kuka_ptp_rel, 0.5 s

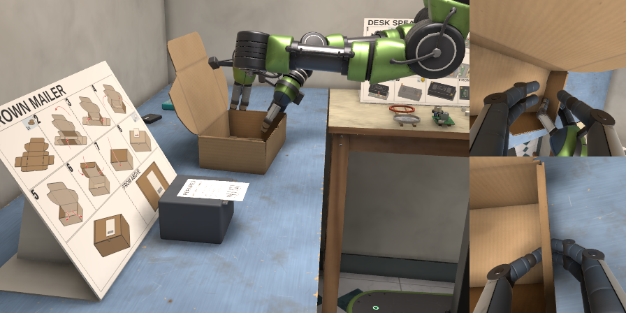R joints -13 -11 98 35 -53 89, 496 -101 836, 46 -8 -88, -17 -99 1, 3, tips 0 -10 141, 12 11 145, -12 11 145. L joints -7 8 86 73 -74 89, 559 -14 938, 21 -54 -81, 3 -83 56, 26, tips 0 23 145, 12 -21 147, -12 -21 147. Torso joints 722. Base. Camera 431 1221 1252, 10 -93 -35, -99 -11 -1

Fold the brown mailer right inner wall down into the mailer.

R: GRIP(0.0)
L: PTP_REL {A1 -6.86, A2 2.44, A3 -12.30, A4 19.31, A5 10.00, A6 -8.76}
L: GRIP(26.6)
